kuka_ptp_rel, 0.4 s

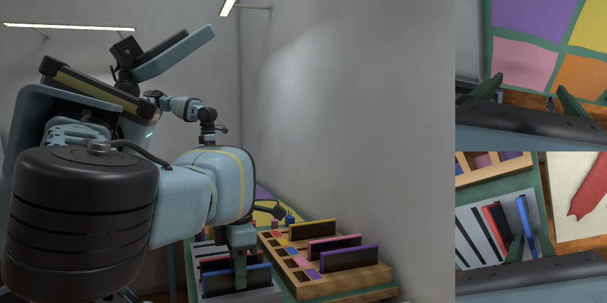R joints 99 75 -87 135 -103 84 -120, 348 -316 858, 0 0 -100, 1 -100 0, 30. L joints 5 115 20 125 107 -74 42, 387 373 983, 0 0 -100, 0 -100 0, 110. Torso joints 406. Base. Camera 242 -774 1176, 20 97 -13, 98 -20 -3

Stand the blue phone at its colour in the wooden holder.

R: PTP_REL {A1 -0.10, A2 -0.06, A3 -0.06, A4 -0.06, A5 -0.13, A6 -0.08, A7 0.03}
